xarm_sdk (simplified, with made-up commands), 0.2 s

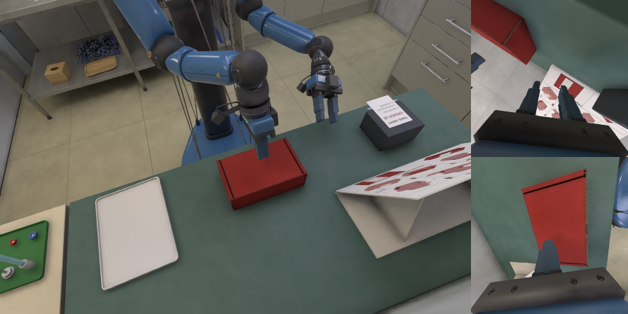R 578 18 958, 29 0 -96, -96 1 -29, 0. L 510 248 919, 87 -30 -40, 13 90 -41, 38. Base. Camera 931 -119 1514, -55 10 -83, 32 94 -10
right.set_servo_cartesian([577.8, 17.9, 958.3, -163.1, 0.2, -90.5])
right.set_gripper_position(0)
left.set_servo_cartesian([509.9, 247.9, 918.5, -134.2, 55.5, -148.1])
left.set_gripper_position(342)
base.move(0.0, 0.0, 0.0)

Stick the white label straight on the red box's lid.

right.set_servo_cartesian([610.7, -5.5, 966.8, -165.6, 0.1, -90.5])
left.set_servo_cartesian([486.8, 287.2, 913.5, -117.5, 44.9, -134.5])
left.set_gripper_position(306)
base.move(0.0, -0.1, 0.0)
